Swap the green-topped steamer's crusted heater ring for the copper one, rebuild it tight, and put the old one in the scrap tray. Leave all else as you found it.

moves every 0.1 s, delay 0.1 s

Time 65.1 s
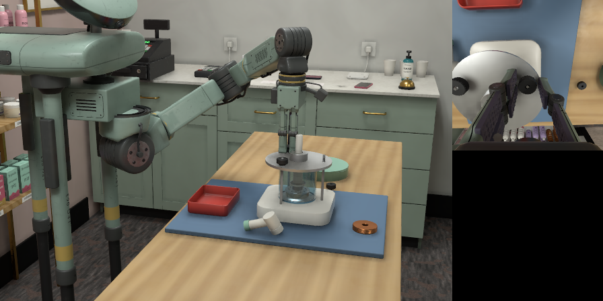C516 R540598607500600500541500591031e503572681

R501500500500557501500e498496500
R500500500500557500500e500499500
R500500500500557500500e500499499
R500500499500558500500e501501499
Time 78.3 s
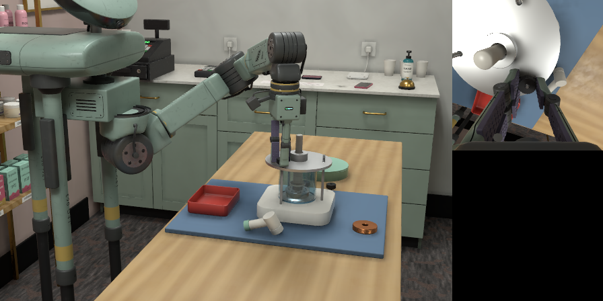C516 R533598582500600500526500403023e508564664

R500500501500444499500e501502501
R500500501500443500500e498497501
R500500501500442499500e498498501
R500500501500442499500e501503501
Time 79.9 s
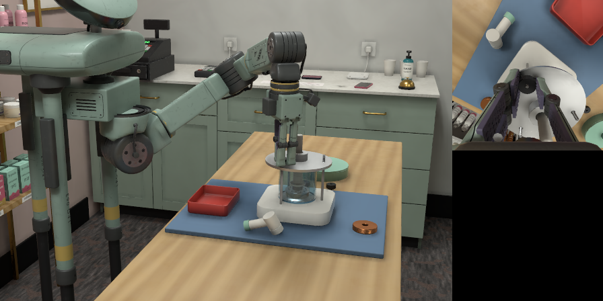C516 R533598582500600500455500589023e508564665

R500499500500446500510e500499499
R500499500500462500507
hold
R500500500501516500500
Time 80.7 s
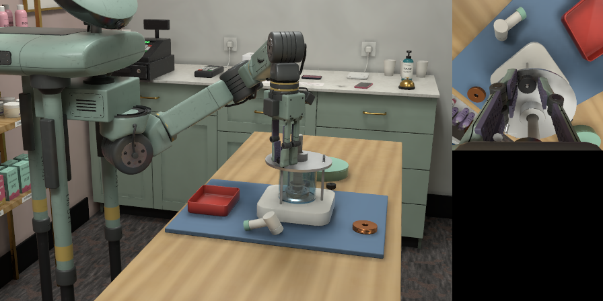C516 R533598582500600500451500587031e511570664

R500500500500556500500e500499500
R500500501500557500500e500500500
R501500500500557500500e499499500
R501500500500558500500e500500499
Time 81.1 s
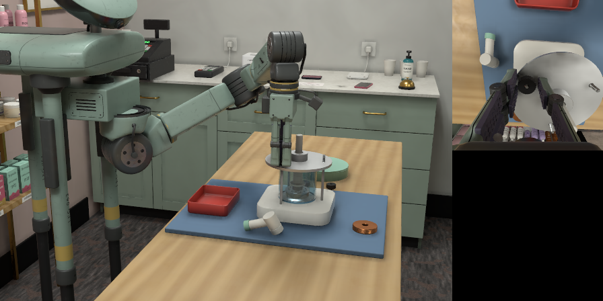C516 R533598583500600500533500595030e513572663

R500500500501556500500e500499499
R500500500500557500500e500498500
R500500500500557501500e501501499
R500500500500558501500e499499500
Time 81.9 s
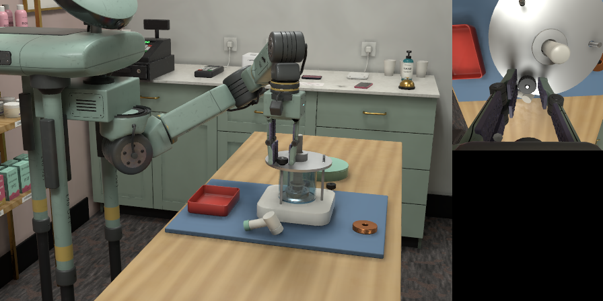C516 R533598582500600500591500458030e513573663

R500501499500557500500e500499500
R500500500500557500500e501501499
R500500500500557500500e500499499
R500500500501557500500e500500499
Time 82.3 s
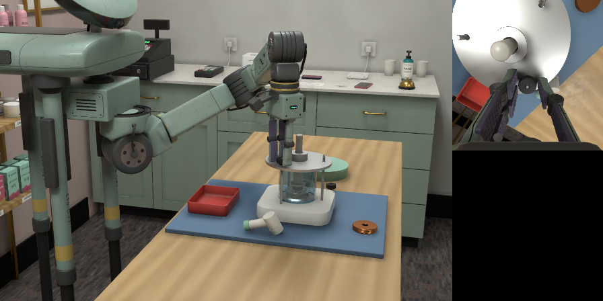C516 R533598582500600500530500405031e513573663

R500500500501557500500e500499500
R499500500500558501500e499498501
R499500500500554501500e500500500
R500500500500541500500
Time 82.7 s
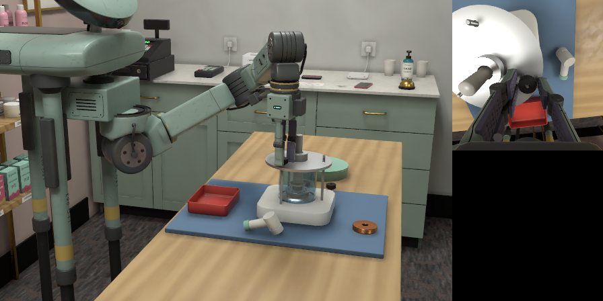C516 R533598582500600500449500414030e513572663

R500500500500526500500
R500500500500513500500
hold
hold
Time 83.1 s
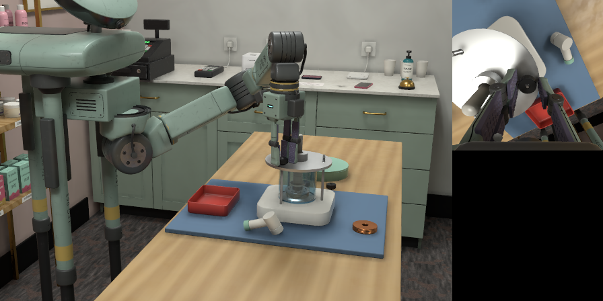C516 R533598582500600500423500436031e515575662

hold
R500500500500496500484
R500500500500489500500
R500500500500471500500
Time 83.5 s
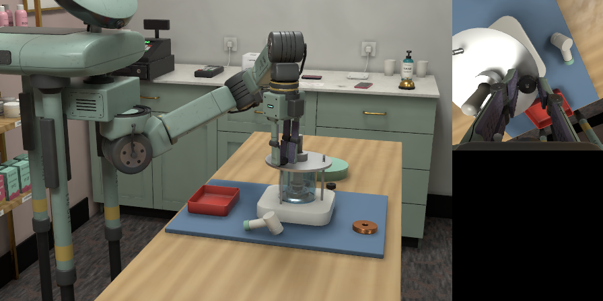C516 R533598582500600500426500433026e514575662

R500500500500453500500e488480506
R500500500500445500500
R500500500500443500500
R500500500500444500500e491487502
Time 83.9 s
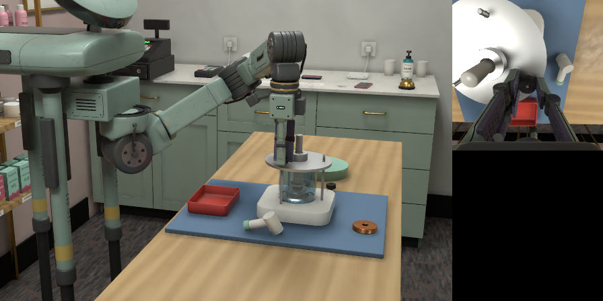C516 R533598582500600500484500401024e510568664

R500500500500442500500e495493501
R500500500500443500500e498498500
R500500500500444499500e502503500
R500500500500443499500e501501500
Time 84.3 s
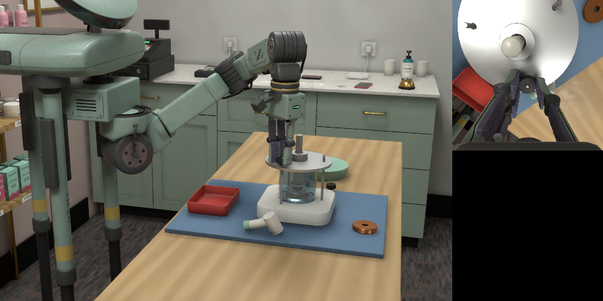C516 R533598582500600500562500422023e508564665

R500500500500443500500e499498500
R500500500500442500500e499499501
R500500501500442499500e500500501
R500500501500444499500e500501501
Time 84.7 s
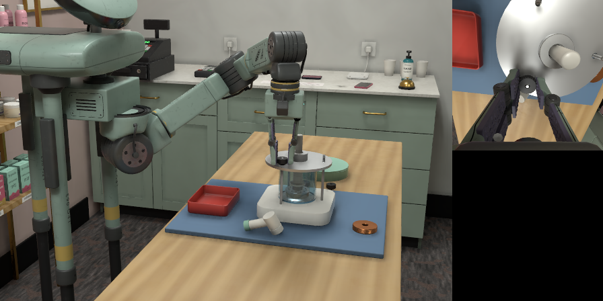C516 R533598582500600500600500495023e508564664

R500501501500444499500e500501500
R500501500500443499500e500500500
R500501500500444499500e500500500
R500501501500442499500e500500500
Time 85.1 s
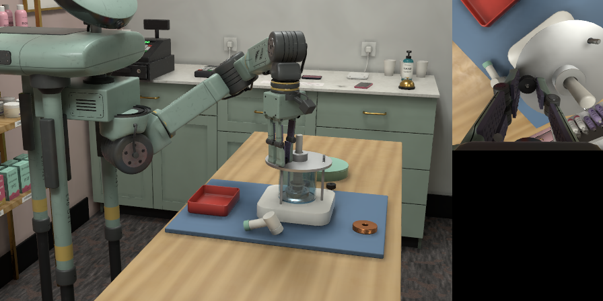C516 R533598582500600500571501570023e508564665

R500501501501443499500e498497501
R500501501501443499500e499498500
R500501500501443500500e501502499
R500501500501443500500e499499500
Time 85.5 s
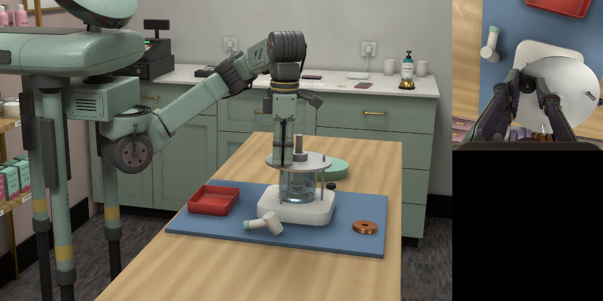C516 R533598582500600499495501600023e508564665

R500501500501444500500e500499500
R500501500501443500500e502502500
R500501500501446500510e500500500
R500501500501462500507
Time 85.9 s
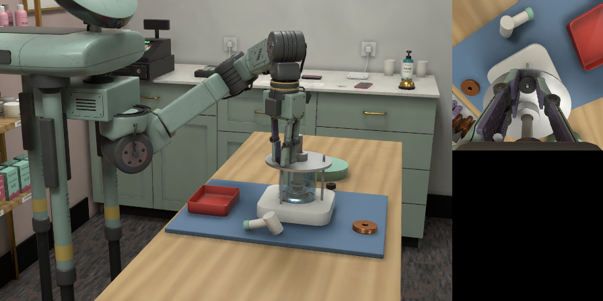C516 R533598582500600499423500563023e508564665

hold
R500500500500516500500
R500500500500542500500e513520498
R500500500500554500500
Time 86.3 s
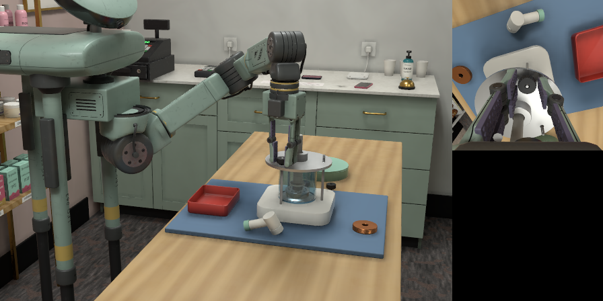C516 R533598582500600500420500560030e508564665

R500500500500557500500
R500500500500557500500e507512497
R500500501501558500500e503505498
R500500500501558500500e500500499
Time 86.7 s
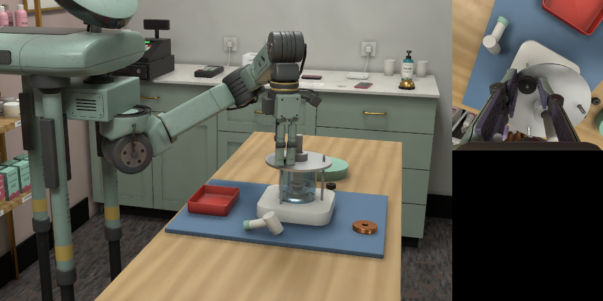C516 R533598582500600500491500600031e513572663

R500500500500557500500e499498500
R500500500500556501500e500500500
R501500500500557500500e499498500
R501500500500556500500e500500500
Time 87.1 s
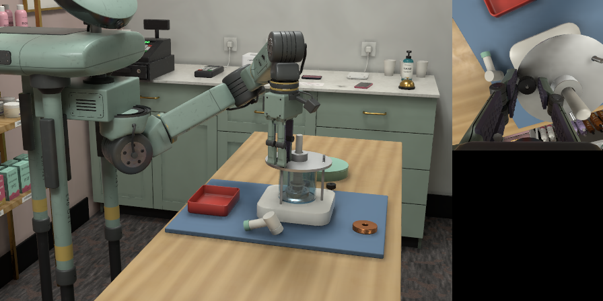C516 R533598582500600500568500573031e513572663

R500500500500557500500e500500500
R500500500500557500500e500499500
R500500500500557500500e501501499
R500500500500558500500e499498500
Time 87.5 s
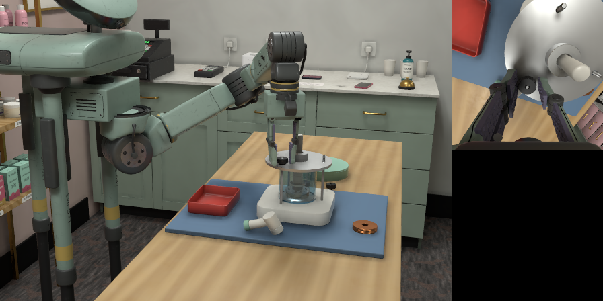C516 R533598582500600500600500499031e513572663

R500501499500557501500e500500499
R500500500501556500500e500500499
R500500500500556500500e500499500
R500500500500557500500e501501500
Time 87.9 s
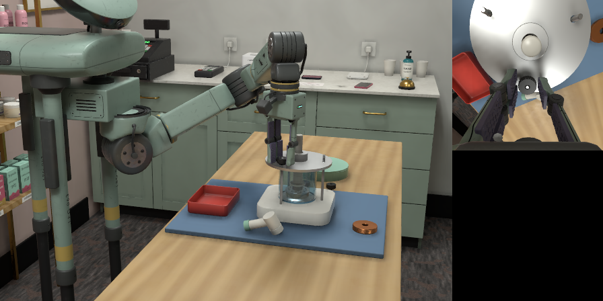C516 R533598582500600500566500425031e513572663

R500500500500557501500e499498500
R500500499500558500500e502503498
R499500500500556500500e501501499
R499500500500558500500e501502499
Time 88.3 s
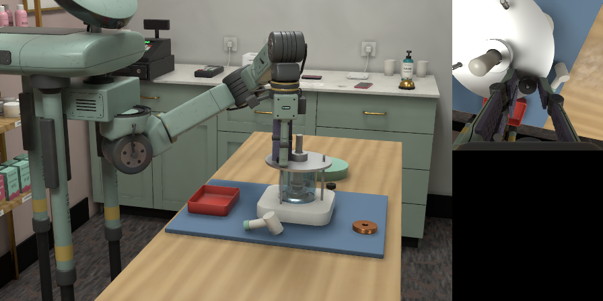C516 R533598582500600499488500401031e513573663

R500500500501554500500e499499500
R500500500500541500500
R500500500500527500500
R500500500500512500500
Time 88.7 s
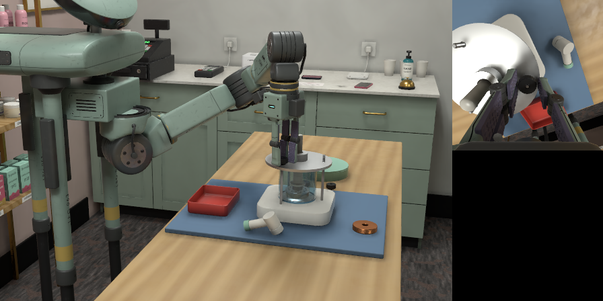C516 R533598582500600500428500431031e514573663

R500500500500504500500
hold
hold
R500500500
R500500500500499500484
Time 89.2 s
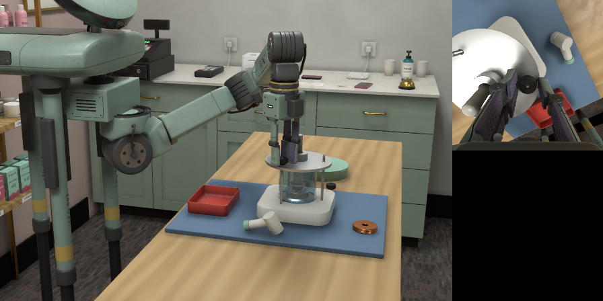C516 R533598582500600500423500436031e514575662

R500500500500496500500
R499500499500490500500
R500500499500472500500e492485503
R500500500500453500500
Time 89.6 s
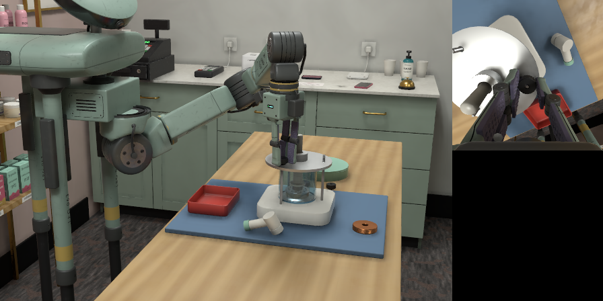C516 R533598582500600500428500431024e514574662

R500500500500444500500
R500500500500443500500
R500500500500443500500e493488501
R500500500500444500500e499498500
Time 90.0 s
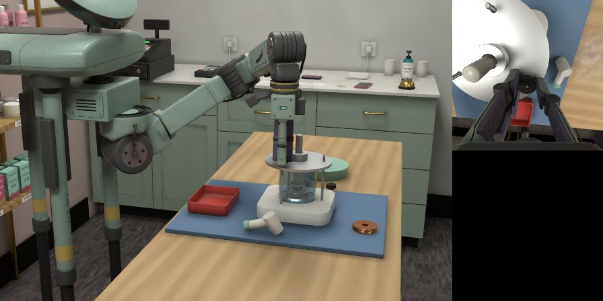C516 R533598582500600500495500400023e508565664

R500499500500443500500e498498500
R500499500500443500500e499499499
R500499500500443500500e502502499
R500499500500444499500e500499500
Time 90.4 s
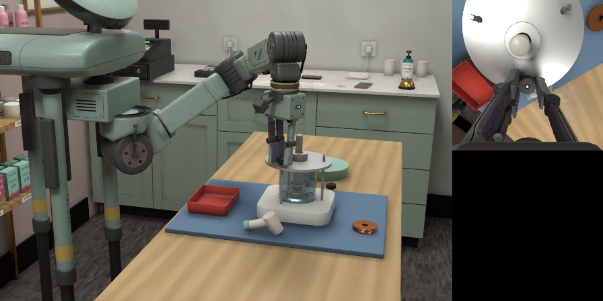C516 R533598582500600500571500429023e508564664

R500499500500443499500e500500500
R500499501500443500500e498497500
R500499501500442500500e499498500
R499499501500443499500e501502500
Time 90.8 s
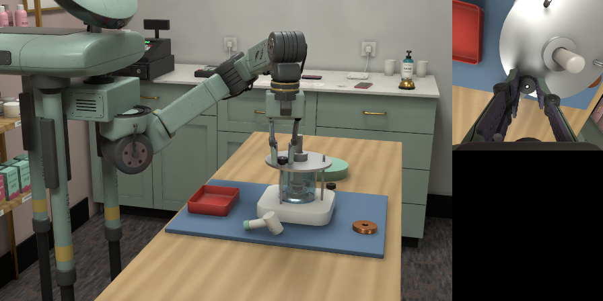C516 R533598582500600500600500505023e508564664

R499499500500443499500e500500500
R499499500500443500500e499498500
R499499500500442499500e501501499
R499499500501443499500e500500500
